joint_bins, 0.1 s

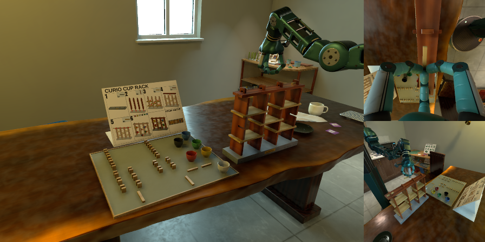R joints 49 73 48 -23 -85 -155, 457 -516 377, -5 -4 -100, -16 99 -4, 4, tips 0 -12 136, 12 7 137, -4 2 134. Torso joints 709. Base. Camera 636 604 605, 16 -90 -39, -98 -19 2

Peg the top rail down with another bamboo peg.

128 128 127 128 128 128 0 128 128 128 128 128 128 128 128 128 128 125 128 128
